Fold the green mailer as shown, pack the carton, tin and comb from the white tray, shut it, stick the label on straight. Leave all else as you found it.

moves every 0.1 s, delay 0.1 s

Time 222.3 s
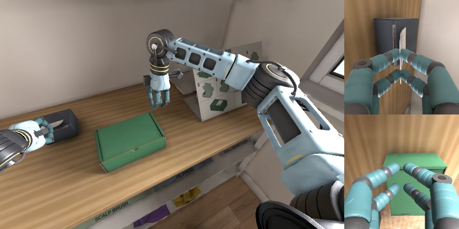C544 R482585360488599494548500412005t518490631i519510631m481511631r481490631e556544328 L387590329462559571472419552000t519503629i519493630m481494629r481504630e376565221

L552460496
L564468497
L571479498
L575487499e524503560
L576491500e525487561
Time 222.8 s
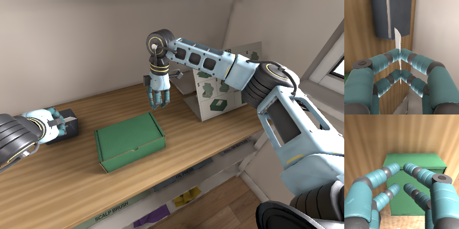C544 R482585360488599494548500412005t518490631i519510631m481511631r481490631e555544328 L407577328462559571472419552000t519503629i519493630m481494629r481504630e379567235

L576492500500499500500e528471562
L575494501e534463561
L574497503e541460558
L570502509500500500500e544460551
Re498500500 L565507514e548462544
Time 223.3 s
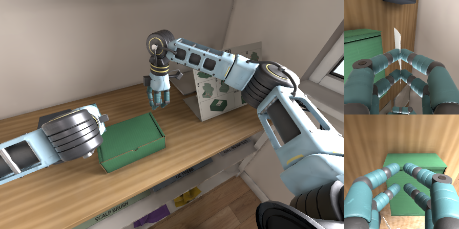C544 R482586360488599494548500412005t518490631i519510631m481511631r481490631e555544328 L439575329461559571472419552000t519503629i519493630m481494629r481504630e391557261

L556509516e545467534
L547509514e540472525
L530506509e528481515
L515503504e512490506
hold
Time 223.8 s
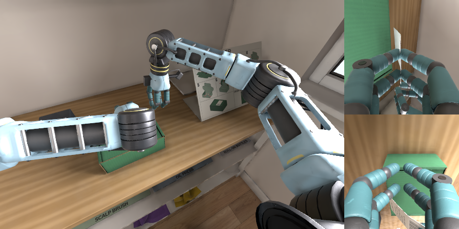C544 R482586360488599494548500412005t518490631i519510631m481511631r481490631e555544328 L461578336460558571472419551000t519503629i519493630m481494629r481504630e409544275

Lt500480487i500533476r500468475
hold
hold
hold
hold
L499500499
